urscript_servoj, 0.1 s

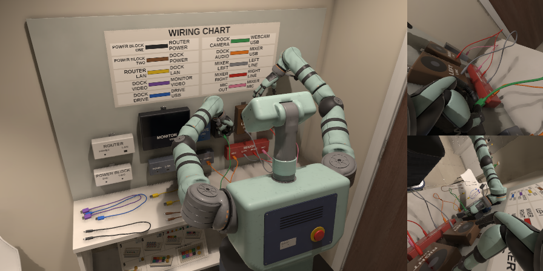R joints 108 60 -57 51 153 -118 -37, 614 -270 419, 33 -10 -94, -6 99 -13, 81, tips 13 -10 103, 18 89 104, 3 90 105. L joints 99 18 -54 49 111 -86 -11, 621 -76 239, 16 12 -98, -15 98 10, 2, tips 13 -28 91, 16 -48 93, 6 -38 52. Torso joints 207. Base. Camera -505 451 921, 82 -31 -48, -35 -94 1
servoj([1.8885, 1.0530, -1.0019, 0.8850, 2.6698, -2.0546, -0.6434]) # right
rq_move(0) # right
set_thumb([0.013, -0.010, 0.103]) # right
set_index([0.018, 0.089, 0.104]) # right
set_middle([0.003, 0.090, 0.105]) # right
servoj([1.7322, 0.3082, -0.9345, 0.8504, 1.9310, -1.4997, -0.1977]) # left
rq_move(249) # left
set_thumb([0.013, -0.028, 0.091]) # left
set_index([0.016, -0.048, 0.093]) # left
set_middle([0.006, -0.038, 0.052]) # left
set_torso([0.207])
set_base([0.000, 0.000, 0.0000])

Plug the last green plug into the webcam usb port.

servoj([1.8895, 1.0492, -1.0025, 0.8790, 2.6691, -2.0559, -0.6450]) # right
servoj([1.7171, 0.3226, -0.9249, 0.8773, 1.9204, -1.4772, -0.2125]) # left
rq_move(255) # left
set_thumb([0.016, -0.050, 0.077]) # left
set_index([0.020, -0.027, 0.076]) # left
